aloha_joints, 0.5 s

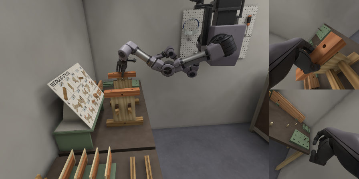R joints 6 17 135 6 -86 6, 484 -338 1031, 30 -15 -94, 96 3 29, 8, tips 15 30 108, 22 63 110, 5 43 74, -11 40 66, -27 38 59. L joints 60 -7 65 28 -97 -65, 703 114 1075, 25 3 -97, -24 97 -3, 37, tips 15 -20 124, 23 -73 126, 5 -73 126, -13 -73 121, -32 -67 110. Torso joints 624. Base. Camera 376 1158 1416, 20 -89 -40, -98 -20 -5
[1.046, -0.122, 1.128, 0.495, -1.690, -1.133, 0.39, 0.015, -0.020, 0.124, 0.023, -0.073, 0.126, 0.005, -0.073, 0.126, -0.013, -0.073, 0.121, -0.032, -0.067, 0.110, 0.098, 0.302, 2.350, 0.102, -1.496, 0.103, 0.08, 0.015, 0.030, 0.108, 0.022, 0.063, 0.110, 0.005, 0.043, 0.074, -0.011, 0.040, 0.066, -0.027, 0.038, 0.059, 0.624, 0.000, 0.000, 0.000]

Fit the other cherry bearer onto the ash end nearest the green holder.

[1.028, -0.121, 1.121, 0.493, -1.670, -1.146, 0.24, 0.018, -0.052, 0.114, 0.022, -0.055, 0.121, 0.005, -0.061, 0.122, -0.013, -0.069, 0.121, -0.033, -0.066, 0.110, 0.098, 0.301, 2.350, 0.102, -1.496, 0.102, 0.09, 0.015, 0.030, 0.108, 0.023, 0.063, 0.110, 0.005, 0.043, 0.074, -0.011, 0.040, 0.066, -0.027, 0.038, 0.059, 0.624, 0.000, 0.000, 0.000]
